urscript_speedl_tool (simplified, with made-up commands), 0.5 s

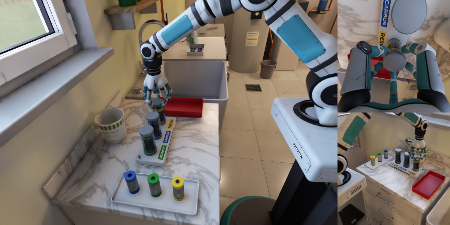R -89 489 763, 0 100 0, -62 0 79, 60, tips 0 -38 145, 38 -11 146, 21 32 146, -22 30 146, -36 -11 145. Base. Camera 650, -5 59 81, 100 8 0

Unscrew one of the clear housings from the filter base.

speedl(in_tool([-0.001, 0.000, 0.003, 0.00, -0.01, 1.96]), a=5)
rq_move(161)
set_thumb([0.000, 0.000, 0.000])
set_index([0.000, 0.000, 0.000])
set_middle([0.000, 0.000, 0.000])
set_ring([0.000, 0.000, 0.000])
set_little([0.000, 0.000, 0.000])
set_base([0.000, 0.000, 0.000])
